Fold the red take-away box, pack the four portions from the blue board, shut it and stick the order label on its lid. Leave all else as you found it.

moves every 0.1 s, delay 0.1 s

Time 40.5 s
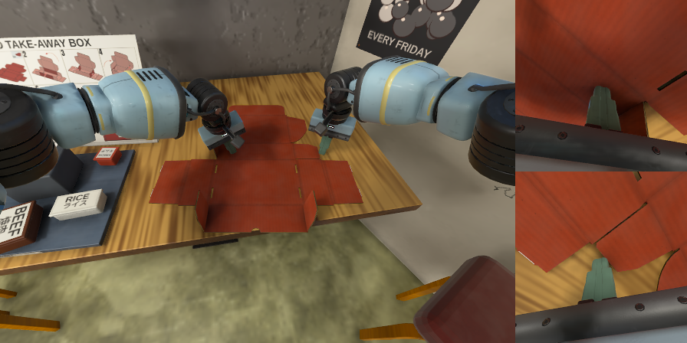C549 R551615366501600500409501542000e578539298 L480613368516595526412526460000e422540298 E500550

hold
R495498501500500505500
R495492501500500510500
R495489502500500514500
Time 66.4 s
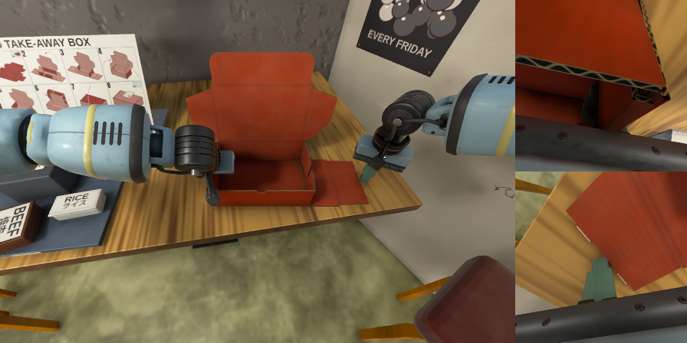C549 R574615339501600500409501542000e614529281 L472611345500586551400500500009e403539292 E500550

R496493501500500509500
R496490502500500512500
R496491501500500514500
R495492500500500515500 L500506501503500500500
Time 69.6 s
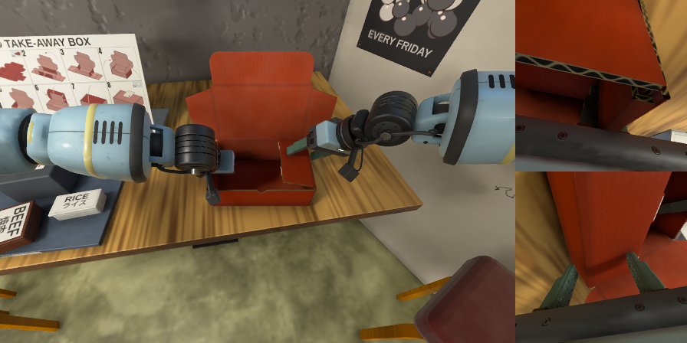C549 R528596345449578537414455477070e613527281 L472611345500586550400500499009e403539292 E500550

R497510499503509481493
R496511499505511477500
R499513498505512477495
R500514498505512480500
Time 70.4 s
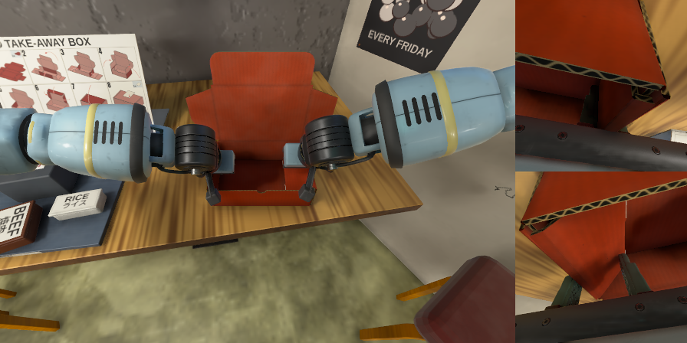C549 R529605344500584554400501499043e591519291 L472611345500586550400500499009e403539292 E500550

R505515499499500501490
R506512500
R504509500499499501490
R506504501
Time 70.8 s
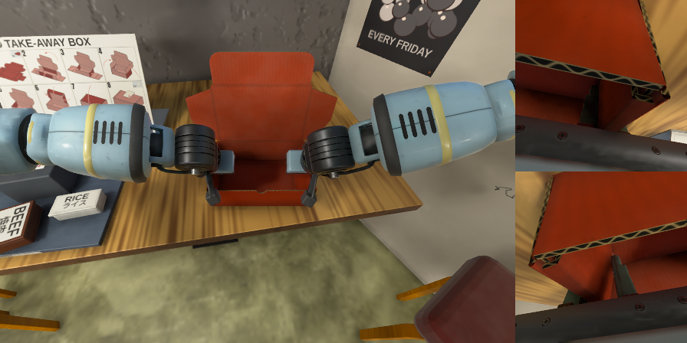C549 R531609344500584554400500499026e592522292 L472611345500586550400500499009e403539292 E500550

R506503500499500499490e505505499
R506502500499500498490
R505502501499499498491
R505501501499499499492
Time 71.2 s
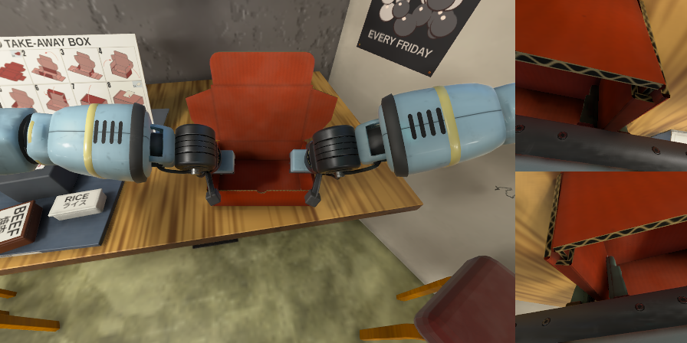C549 R532609344499584554400499499013e595523291 L472611345500587550400500499009e403539292 E500550

R504501501500500499494
R502501501500500499495
R502501501500499500495
hold
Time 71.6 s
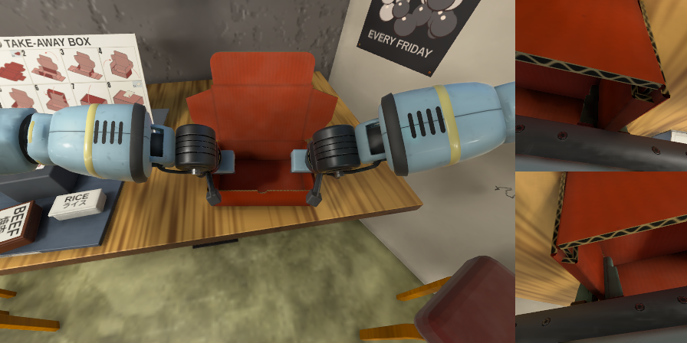C549 R533609344501585553400501500009e595523291 L472611345500586550400500499009e404539292 E500550

hold
R501506501500499501508
R501511501
R501516500
R501520500499499502508
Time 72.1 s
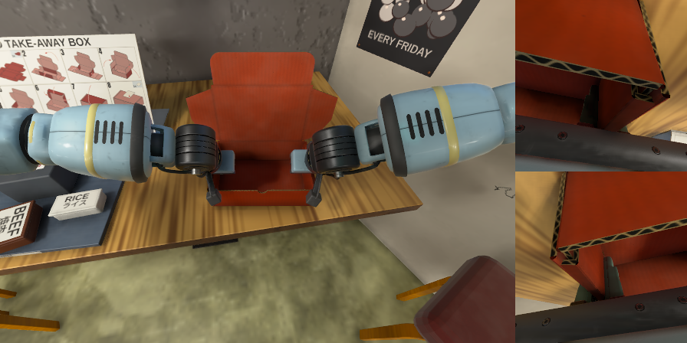C549 R533609344501584554400501500009e595523291 L472611345500587550400500499009e404540293 E500550

R501523500498499501500
R501523501
R501522501
hold
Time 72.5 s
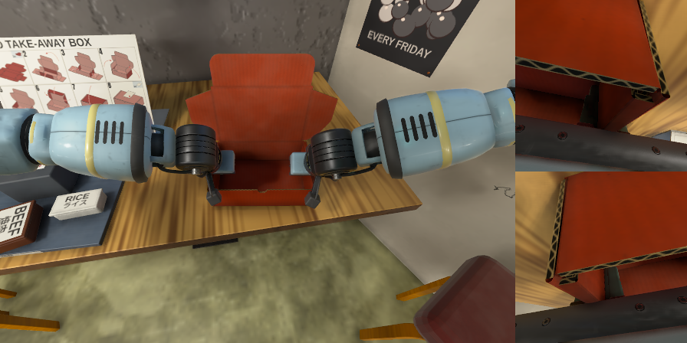C549 R533612344501585552400501499010e594525292 L472611346500587550400500499009e404540293 E500550

hold
hold
R501506502502499501520 L499499503504500500521
R501491501502499501531 L499490502
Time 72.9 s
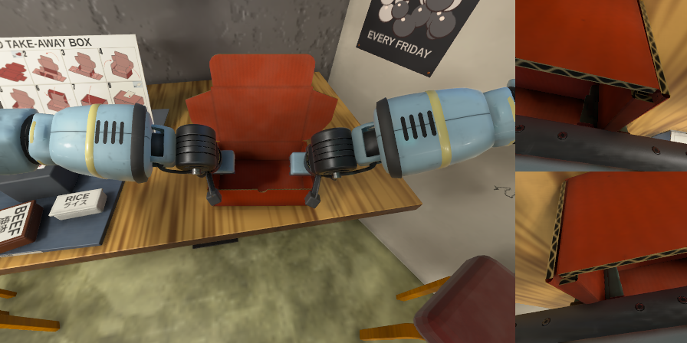C549 R533612344501586552400501500009e594525292 L472611345500587550400500499009e404540293 E500550

R502471494e510482491 L499470496
R503454485 L501452487
R506449482e524479482 L500445482e491467494
R510453484500501501500e525485481 L496449482500500501540
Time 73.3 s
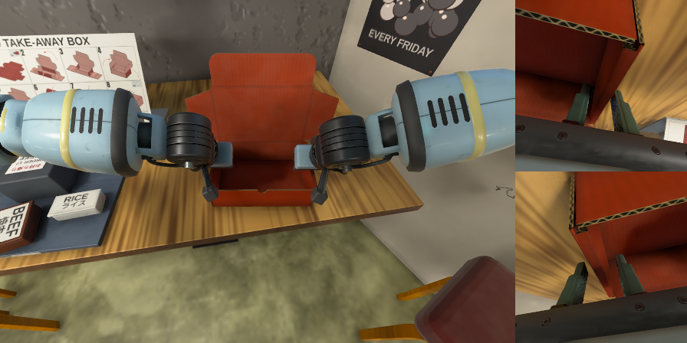C549 R534601340500585553400500499040e598517288 L472599342500585553400500499030e401533291 E500550

R514466490496508505500 L484458479496498500540
R515479496493515509500 L469467475493495500540
R516486500491519511500 L458476473491494500534
R518489502490521511500 L454484472490494499500
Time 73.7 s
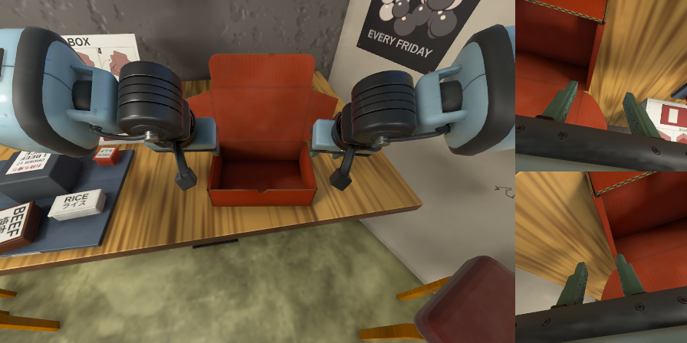C549 R539586336499587549401493511040e607513281 L465580333498587549400500496073e393522284 E500550

R521489503489521512500 L452487472490494499500
R522489503489521512500 L451490474489493499500e465499466
R523489502490521512500 L449499481490493499500e468505466
R523489502490521512500 L448510489491494499500e470513467
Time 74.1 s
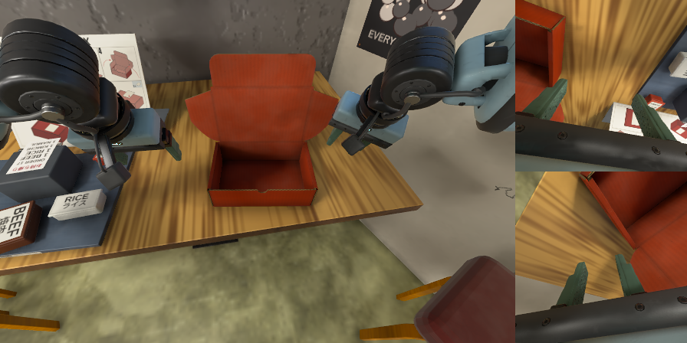C549 R548581337497594535412481543040e614514276 L445574321495593536401500486093e377521271 E500550

R523489503490520512500 L449521497492495499500e476518472
R522488503490520511500 L452527504493495499500e482516477
R522489502490521511500 L452530507493495499500
R521490502490520511500 L452528505493495499500
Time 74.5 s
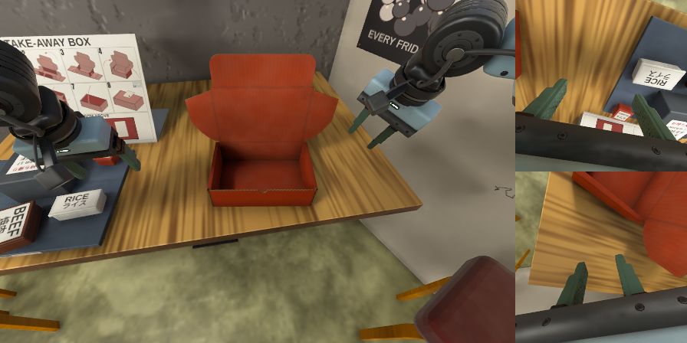C549 R558575338489597523434475571040e620516272 L423581319495597524402500479093e366527258 E500550

R513493502494512507500 L450520498494495499500
L448511491494494499500
L448501483494494498500
L450494478494494498500
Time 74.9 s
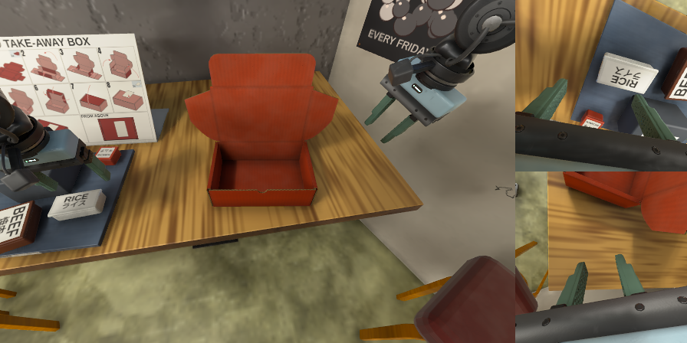C549 R563572338482597517451477584040e622517269 L401590319495599514404499471093e360533247 E500550

L451490476494494498500
L452490476494494498500
L451491476494495498500
L454491477494495498500
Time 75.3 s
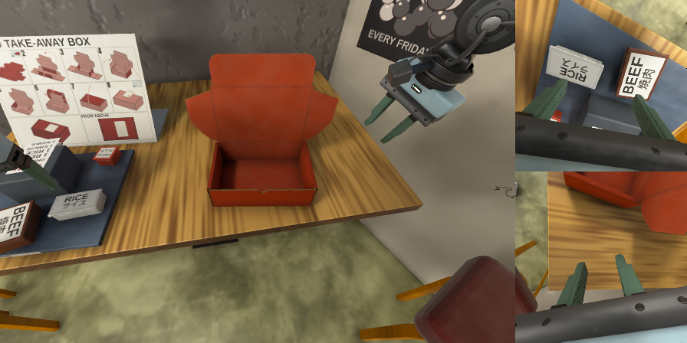C549 R563572338483597517451476584040e622517269 L380586309498600505407500463093e355537233 E500550

L472494485
L491498495
R501501500
hold
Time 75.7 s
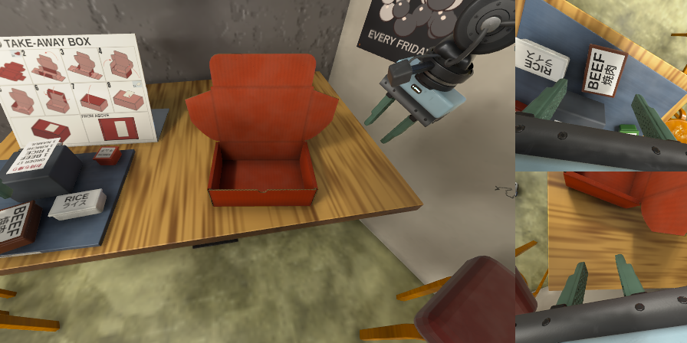C549 R563572338483597517451477584040e622517269 L367584302500600500409500459093e354538226 E500550

hold
hold
L500500499
R500500499
L499500499
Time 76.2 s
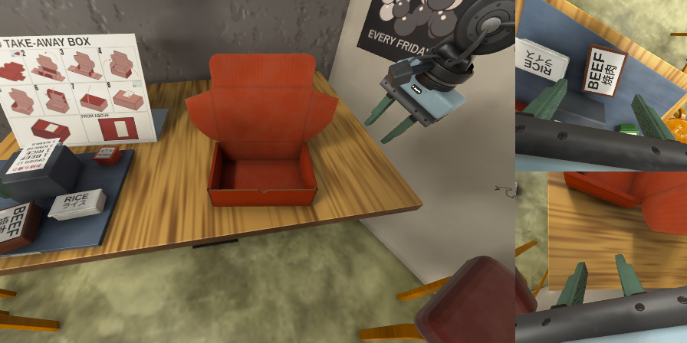C549 R564573338483597517451477584040e623517269 L367584302500600500409500459093e354538226 E500550

hold
hold
hold
L499507500
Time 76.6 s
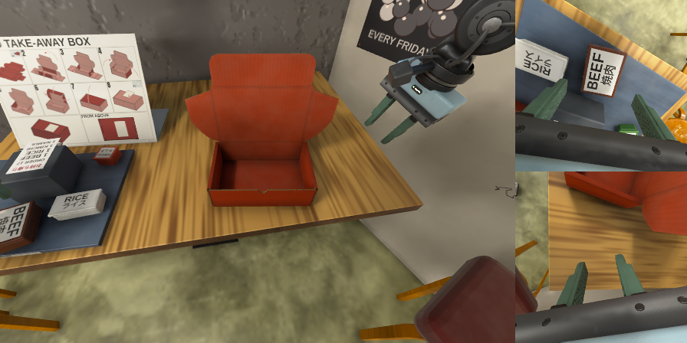C549 R563573338483597517451477584040e623517269 L367584302500600500409500459093e354538226 E500550

L497516499
L497526499
L499534500
L501538500
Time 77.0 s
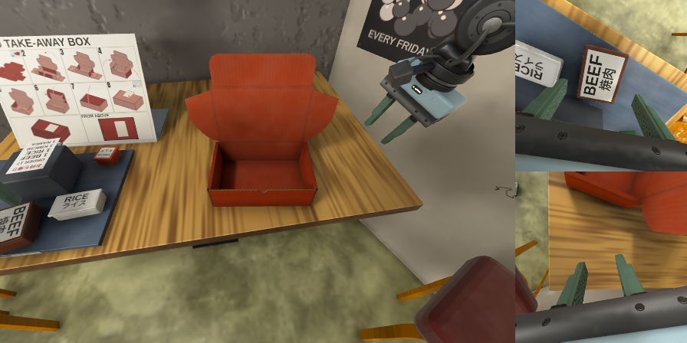C549 R563573338483597517451477584040e623517269 L366592301499600500409500459093e354539225 E500550

L501537500500500499497
L500529500500500499496
L500520500500500500497
L500510500
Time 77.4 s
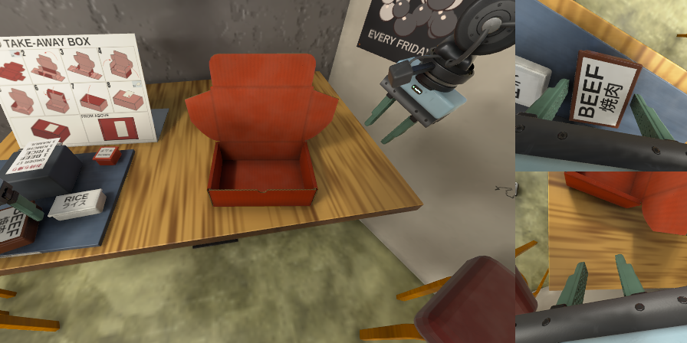C549 R564573338483597517451477584040e623517269 L366607301500600500409500459087e354541226 E500550

L500503500500500500497
hold
L500500500500500500497
hold
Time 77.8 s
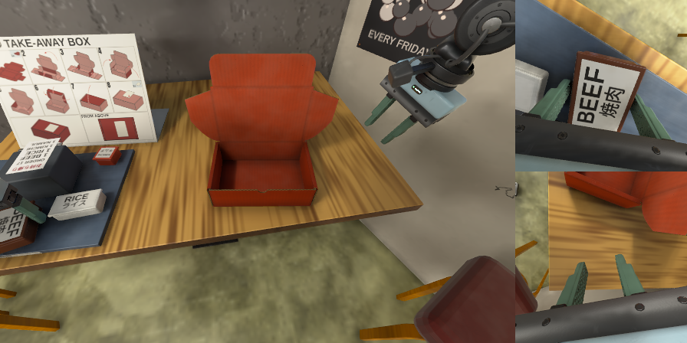C549 R563573338483597517451477584040e623517269 L366608301500600500409500459081e354541226 E500550

L500500500500500500497
hold
L500500500500500500497
hold
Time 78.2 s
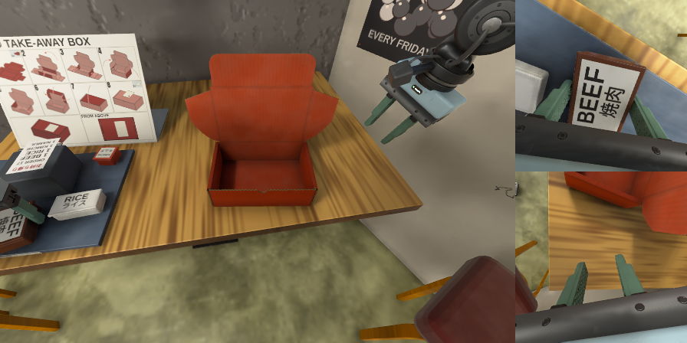C549 R563573338483597517451477584040e623517269 L366608301500600500409500459075e354541226 E500550

L500500500500500500497
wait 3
L500498500
L500490500
L500481500
L500476500
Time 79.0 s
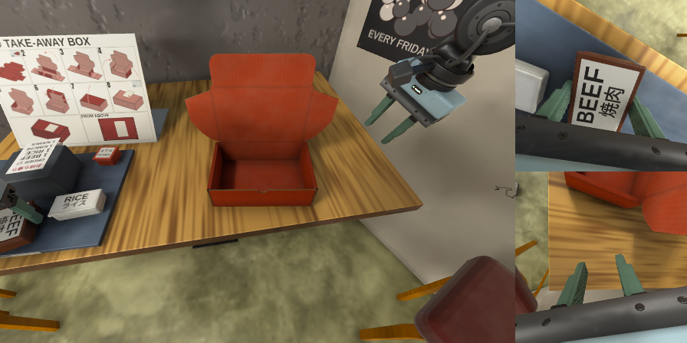C549 R564573338483597517451477584040e623517269 L366607301500600500409500459074e354541226 E500550

L501473500
L503463501
L508456503500498500500
L524464507500493500500e502490513
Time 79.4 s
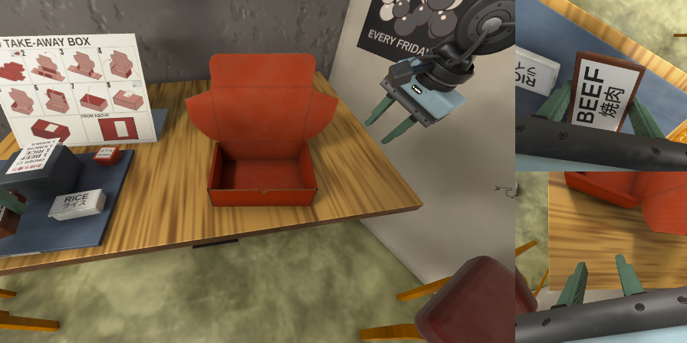C549 R564573338483597517451477584040e623517269 L366594301500600500409500459074e354540225 E500550

Re499497500 L540480511500487501500e504488521
L549492514500485501500e507489527
L551498515500485500500e508490530
L552499515500484500500e510488532
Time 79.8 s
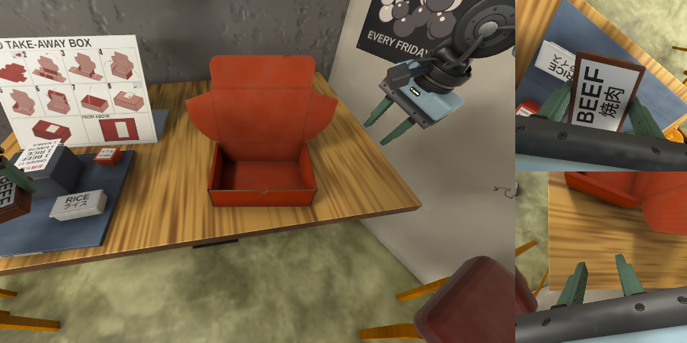C549 R564573338483597517451477584040e623517269 L381584306499600500417499445074e355536234 E500550

R500499500 L552500514501484500500
L552500514501485500500
L553500515500485499500
L552499515500484499500e522487538
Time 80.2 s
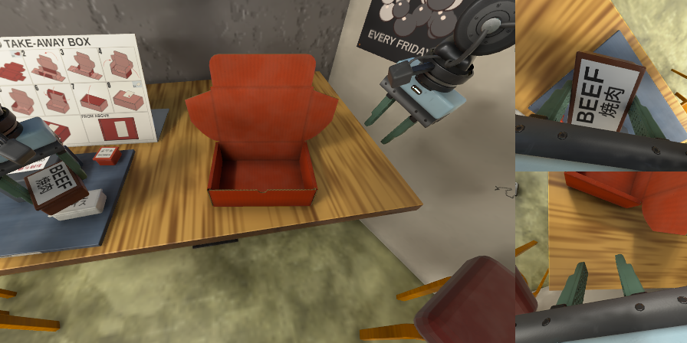C549 R564573338483597517451477584040e623517269 L404584312499600500432500427074e361531249 E500550

L552499515501484500500
L551499515501484500500
L552499515500485500500
L552500514500485500500
